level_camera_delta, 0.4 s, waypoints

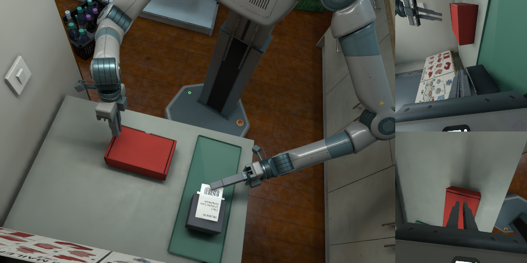R -140 917 429, 5 97 -24, 20 23 95, 12. L 204 952 256, -93 19 -30, 18 98 6, 0. Base. Camera 1909, 14 89 43, 99 -15 0

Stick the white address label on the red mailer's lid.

R501499501500500500500 L478455518500500500499 B500500500
